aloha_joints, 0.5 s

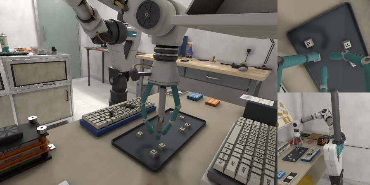R joints -43 129 25 79 -58 67 63, 594 -413 46, 1 0 -100, -57 82 -1, 24, tips 0 -19 200, 16 9 199, -16 9 199. Torso joints 281. Base. Camera 802 -766 300, -60 73 -33, 76 65 7
[-0.746, 2.257, 0.439, 1.387, -1.012, 1.175, 1.099, 0.14, 0.000, -0.019, 0.200, 0.016, 0.009, 0.199, -0.016, 0.009, 0.199, 0.281, 0.000, 0.000, 0.000]

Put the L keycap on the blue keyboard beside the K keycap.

[-0.810, 2.289, 0.452, 1.320, -0.982, 1.142, 1.093, 0.14, 0.000, -0.019, 0.200, 0.015, 0.009, 0.200, -0.016, 0.009, 0.200, 0.281, 0.000, 0.000, 0.000]
